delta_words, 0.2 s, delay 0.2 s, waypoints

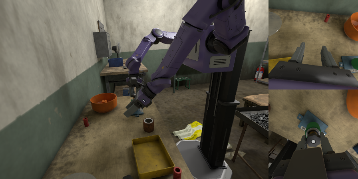R -16 331 783, 0 100 0, -79 0 62, 43. L -49 300 532, -72 69 7, 9 0 100, 50. Camera 1246, -2 34 94, 100 7 0

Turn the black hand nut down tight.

R left 1 up 2 ccw 5 open 11 L right 0 tipaway 0
